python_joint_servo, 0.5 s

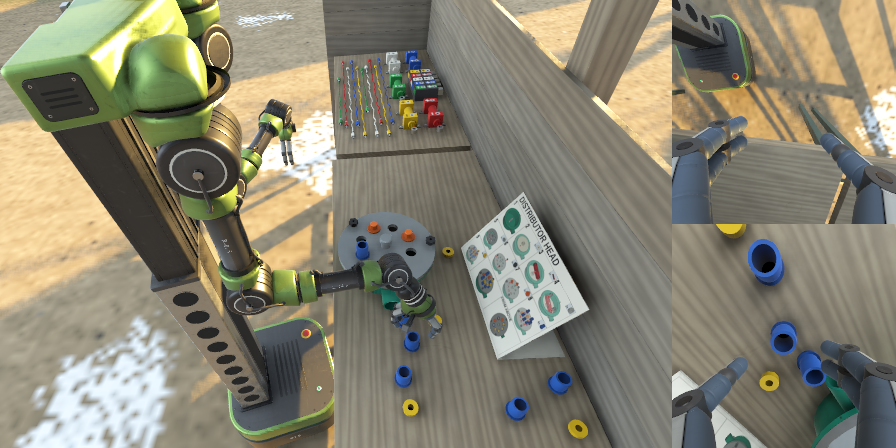R joints 7 -8 99 -26 -59 -136, 460 -306 934, 1 1 -100, -73 68 0, 79, tips 0 -49 145, 12 48 147, -12 48 146. L joints 50 -18 124 -18 -71 -152, 264 489 1038, 0 0 -100, 22 98 0, 79, tips 0 49 145, 12 -47 147, -12 -48 147. Torso joints 827. Base. Camera 178 -750 1888, 14 68 -72, 96 -27 -7
right.servo_j([0.116, -0.142, 1.723, -0.453, -1.030, -2.378])
right.gripper.move(0.079)
right.move_thumb(0.000, -0.049, 0.145)
right.move_index(0.012, 0.048, 0.147)
right.move_middle(-0.012, 0.048, 0.146)
left.servo_j([0.875, -0.307, 2.168, -0.315, -1.240, -2.662])
left.gripper.move(0.079)
left.move_thumb(0.000, 0.049, 0.145)
left.move_index(0.012, -0.047, 0.147)
left.move_middle(-0.012, -0.048, 0.147)
torso.move(0.827)
base.move(0.000, 0.000, 0.000)

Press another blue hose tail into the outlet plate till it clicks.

right.servo_j([0.122, -0.127, 1.664, -0.482, -0.988, -2.338])
right.gripper.move(0.080)
left.servo_j([0.874, -0.307, 2.168, -0.317, -1.240, -2.661])
left.gripper.move(0.080)
left.move_index(0.012, -0.048, 0.147)
